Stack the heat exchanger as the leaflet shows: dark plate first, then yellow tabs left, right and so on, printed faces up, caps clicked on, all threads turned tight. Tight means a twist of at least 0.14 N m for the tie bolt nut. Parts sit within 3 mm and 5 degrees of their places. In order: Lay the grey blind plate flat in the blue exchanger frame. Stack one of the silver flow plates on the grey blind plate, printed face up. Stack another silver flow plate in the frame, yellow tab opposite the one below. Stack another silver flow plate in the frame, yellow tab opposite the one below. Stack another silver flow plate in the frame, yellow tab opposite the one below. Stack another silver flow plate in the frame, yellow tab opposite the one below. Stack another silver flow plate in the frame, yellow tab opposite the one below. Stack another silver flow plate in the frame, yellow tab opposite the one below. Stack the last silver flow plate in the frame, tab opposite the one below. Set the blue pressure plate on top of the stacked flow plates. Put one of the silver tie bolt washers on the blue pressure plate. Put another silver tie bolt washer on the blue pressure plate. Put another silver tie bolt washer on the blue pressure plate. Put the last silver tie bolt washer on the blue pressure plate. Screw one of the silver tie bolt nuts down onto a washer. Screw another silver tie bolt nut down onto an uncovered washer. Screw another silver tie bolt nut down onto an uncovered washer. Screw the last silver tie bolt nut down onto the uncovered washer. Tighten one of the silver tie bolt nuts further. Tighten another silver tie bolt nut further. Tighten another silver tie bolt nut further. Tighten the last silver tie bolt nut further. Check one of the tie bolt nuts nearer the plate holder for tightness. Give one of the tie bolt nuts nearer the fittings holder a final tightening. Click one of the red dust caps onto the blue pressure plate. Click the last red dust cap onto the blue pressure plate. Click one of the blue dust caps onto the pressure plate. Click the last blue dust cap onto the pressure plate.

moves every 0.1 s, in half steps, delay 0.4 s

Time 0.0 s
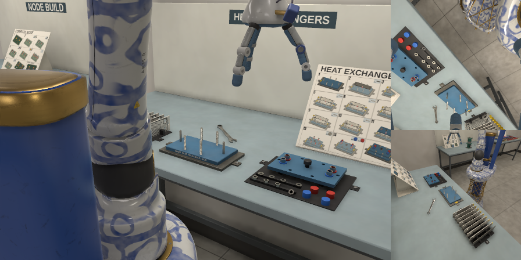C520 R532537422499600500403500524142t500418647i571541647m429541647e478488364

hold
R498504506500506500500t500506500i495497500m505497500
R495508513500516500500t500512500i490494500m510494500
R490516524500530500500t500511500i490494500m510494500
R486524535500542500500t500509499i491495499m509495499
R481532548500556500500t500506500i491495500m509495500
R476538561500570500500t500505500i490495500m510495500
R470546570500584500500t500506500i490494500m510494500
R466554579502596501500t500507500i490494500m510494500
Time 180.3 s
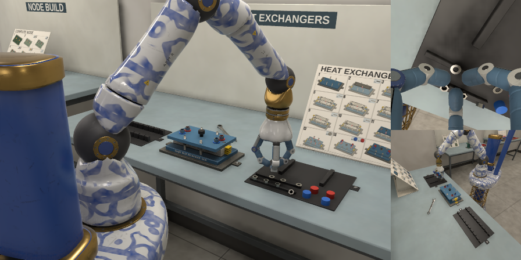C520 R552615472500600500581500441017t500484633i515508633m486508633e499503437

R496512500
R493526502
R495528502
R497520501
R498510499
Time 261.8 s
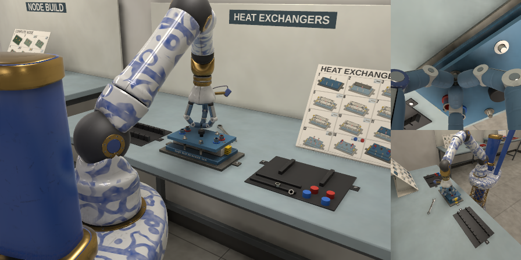C520 R504606533500600500477500403008t500488632i511505632m490506632e496511459

R500500500500548500500
R500502500500580500500
R502502501500604500500
R502502501497614501500
R502502501497618501500
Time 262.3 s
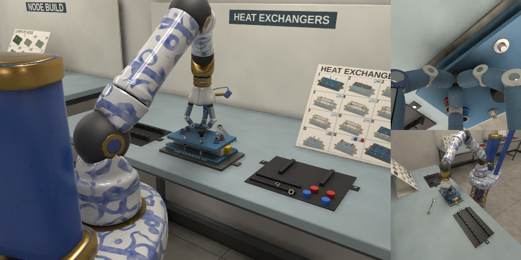C520 R504607533500600500466500406008t500488632i510505632m489506633e495511460

R502502501497618501500
R502502501500616500500i496497497m505496496
R502502501498618499500
R501502503498618499500
R501502503499616502500
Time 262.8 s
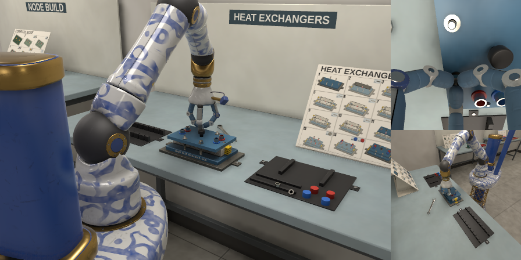C520 R503607533500600500403500475008t500489632i510505632m489506633e489509462

R502502501500616500500
R502502501498616499500
R502502501498618499500
R502502501499618502500
R502502501500618500500
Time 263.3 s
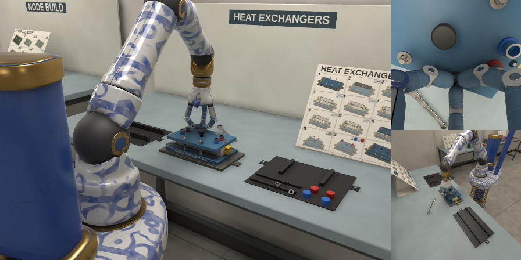C520 R503607533500600500432500574008t500489632i511505632m490506632e481507465

R502502501500618500500
R502502501500616500500i495498498m503496497
R502502501500618500500
R502502501500618500500
R502502501500618500500
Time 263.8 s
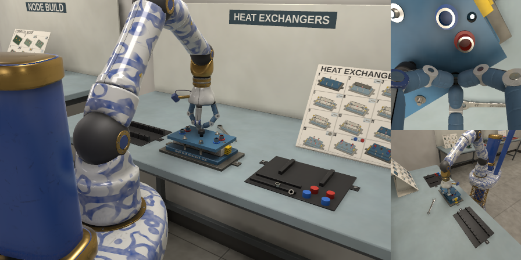C520 R503607533500600500534500594008t500488632i511505632m490506632e474506468

R502502501500616500500
R500502500500616500500
R500502500500616500500
R499502502499618502500
R501502503500616500500
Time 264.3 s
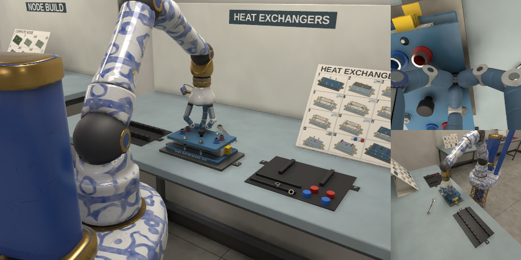C520 R503607533500600500599500513008t500488632i511504632m489505632e467507471

R502502501500618500500
R500502500500618500500
R500502500500616500500e478510511
R499502502500608500500
R499502502500568500500
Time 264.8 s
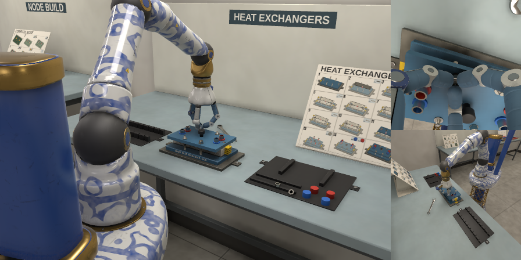C520 R503607533500600500558500419008t500488632i510505632m489505632e460509475

R499502502500524500500
hold
hold
R499500502498496499500t500503498i497498498m504497497
R499500502500488500500t500501499i499499499m501499499
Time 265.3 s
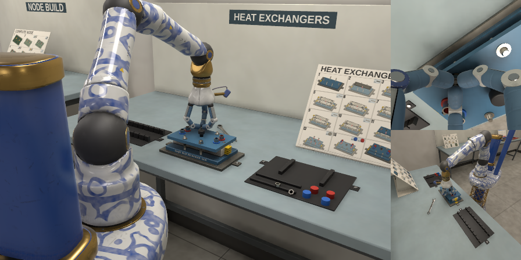C520 R503607533500600501478501403008t500489632i510505632m489506632e454511478

R499500502500466500500t500499500i501500500m499500500
R500500500500442500500t500498500i501500500m499501500
R500498500500414500500t500497500i502501500m498501500
R500498500500394500500t500497500i502501500m498501500
R500498500500386500500i502502500m499501500
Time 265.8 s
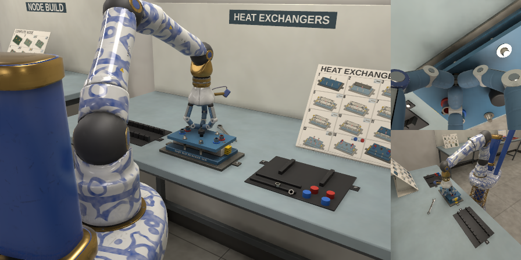C520 R503607533500600500483500401008t500489632i510505632m489506632e454511478

R500498500500384500500
R500498500500384500500i501501500
R500498500500386500500
R500500500500386500500
R501500498500384500500
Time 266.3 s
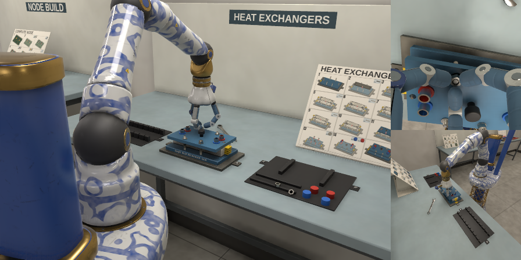C520 R503606533500600500565500424014t500485632i512507633m487507632e460508475

R501500498500384500500
R500498500500384500500
R500498500500386500500
R500500500500386500500
R500500500500384500500
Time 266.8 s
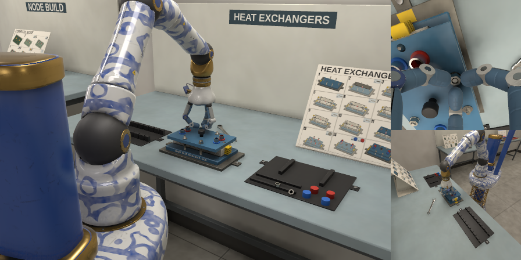C520 R503606533500600500598500521014t500485632i513508633m487507632e467507471

R500500500500384500500
R500500500500386500500
R500500500500386500500
R500500500500386500500
R501500498500384500500
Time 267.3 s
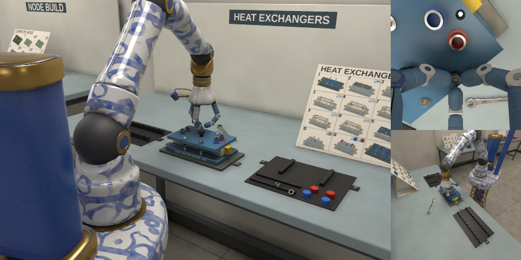C520 R503606533500600500528500596014t500485632i513508633m487507632e474506468

R500500500500384500500
R500500500502386501500
R500500500502386501500
R500500500503384499500
R500500500503384499500
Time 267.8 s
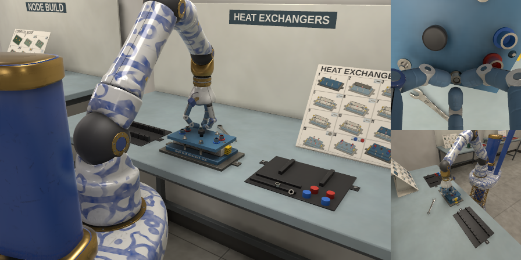C520 R504606533500600500429500571014t500485632i513508633m487507632e481507465

R500500500500384500500
R503500499500384500500
R500500500503386499500
R500502500503384499500
R500502500500392500500
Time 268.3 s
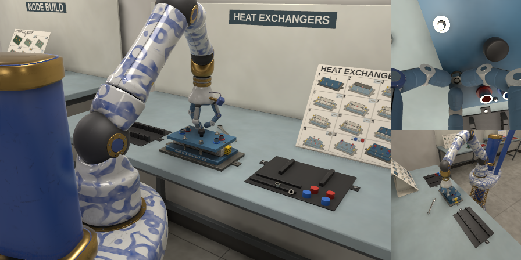C520 R504606533500600500404500471014t500485632i513508633m487507632e488508462

R503502499500434500500
R500500500502476501500
hold
R498500499500500500500
Rt500502500i498499500m502499500
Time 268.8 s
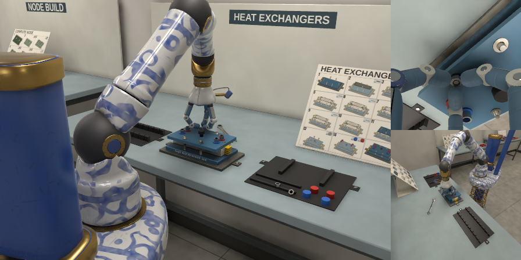C520 R504607533500600500473500404014t500485632i513508633m487507632e496512460

R500500500500502500500t500505500i496498500m504498500
R500500500500506500500m504498500
R500500500500510500500t500504500i496497500m501500500
R502500501500516500500t500499500i496497500
R500500500500536500500t500501499i498499498m503498498
R500502500500558500500t500503497i495497495m507496495
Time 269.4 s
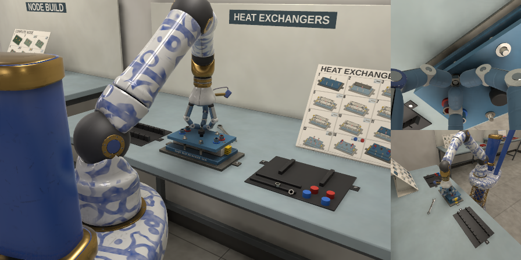C520 R504607533500600500477500403011t500487632i512507633m488507633e496512459

R499502502499584502500t500506496i492496493m510494493
R500500500497604501500m509495494
R500500500497614501500i492495494
R499500502498616499500
R499500502498614499500
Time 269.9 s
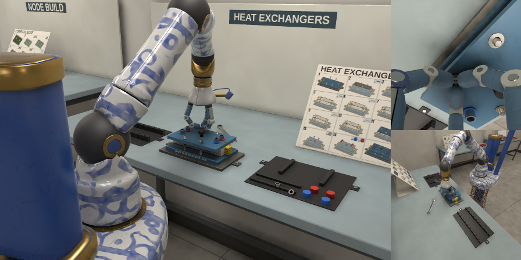C520 R504607533500600501452500413008t500489632i510506633m489507633e494511460

R499500502500614500500
R501500503500614500500
R501500503499614502500
R501500503497616501500
R501502503498614499500
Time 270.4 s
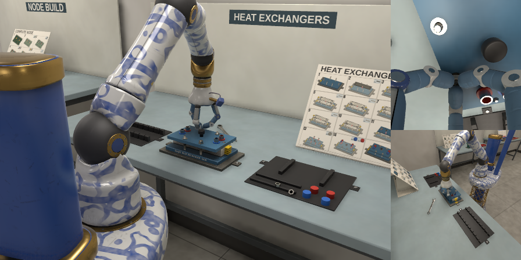C520 R504607533500600500400500495007t500489632i510506633m489506633e487508463

R501502503500616500500
R502502501500614500500
R502502501499616502500
R502502501499614502500t500506496i492495494m508497495
R502502501500614500500
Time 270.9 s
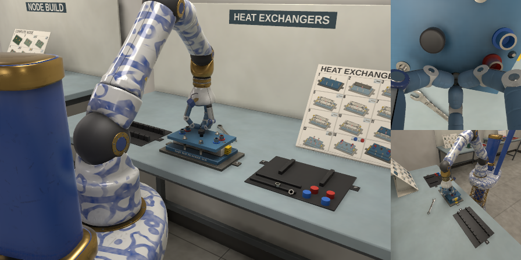C520 R503607533500600500448500585007t500489632i510506633m489506632e479507466

R502502501498614499500
R502502501498614499500
R502502501500616500500
R500502500500616500500
R500502500500614500500
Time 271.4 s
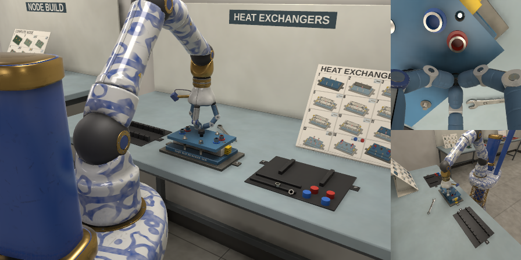C520 R503607533500600500549500587007t500489632i510506633m489506632e472506469

R500502500500614500500
R500502500500616500500
R500502500500616500500
R500502500500614500500
R500502500500614500500
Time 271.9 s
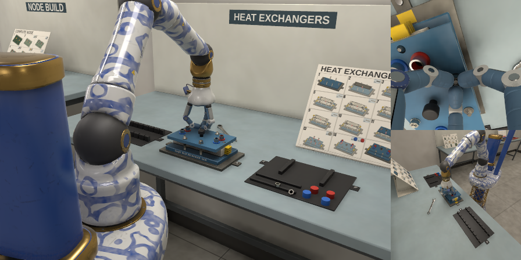C520 R503607533500600500600500500007t500489632i510506633m489506632e465507472

R500500500500614500500
R500500500500616500500
R500500500500608500500i492494494m508498495
R500500500500566500500
R498500499500524500500
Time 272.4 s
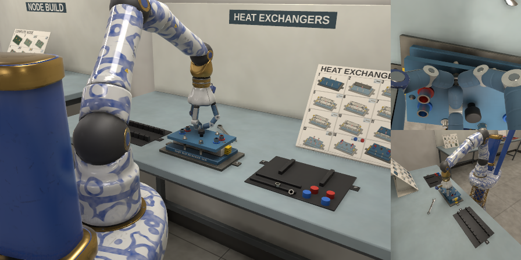C520 R503607533500600500548500412007t500489632i510506633m489506632e458509476

hold
Rt500505496i495495496m505500497
Rt500504497i496496497m504500498
R500500500500496500500t500501499i499499499m501500499
R500500500500488500500t500499500i501500500m499500500
